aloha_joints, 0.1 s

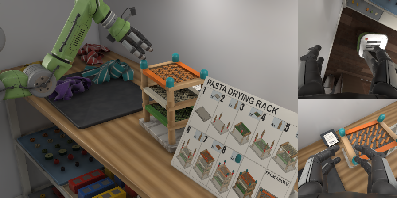R joints 24 -8 80 72 116 126 -119, 520 -483 285, 45 -56 -70, -78 -63 0, 37, tips 18 -26 146, 18 26 147, -18 27 146, -18 -27 146. L joints 55 -52 93 77 107 162 142, 247 437 68, 0 0 -100, 0 -100 0, 126, tips 18 74 147, 18 -74 147, -18 -74 147, -18 74 147. Torso joints 691. Base. Camera -744 -1438 803, 73 55 -41, 58 -81 -5
[0.967, -0.912, 1.621, 1.344, 1.873, 2.832, 2.477, 1.00, 0.018, 0.074, 0.147, 0.018, -0.074, 0.147, -0.018, -0.074, 0.147, -0.018, 0.074, 0.147, 0.422, -0.133, 1.398, 1.255, 2.027, 2.204, -2.074, 0.29, 0.018, -0.026, 0.146, 0.018, 0.026, 0.147, -0.018, 0.027, 0.146, -0.018, -0.027, 0.146, 0.691, 0.000, 0.000, 0.000]

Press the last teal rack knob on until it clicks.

[0.964, -0.912, 1.621, 1.344, 1.871, 2.833, 2.479, 1.00, 0.018, 0.074, 0.147, 0.018, -0.074, 0.147, -0.018, -0.074, 0.147, -0.018, 0.074, 0.147, 0.428, -0.139, 1.372, 1.269, 2.054, 2.178, -2.062, 0.29, 0.018, -0.026, 0.147, 0.018, 0.026, 0.147, -0.018, 0.026, 0.147, -0.018, -0.027, 0.146, 0.691, 0.000, 0.000, 0.000]
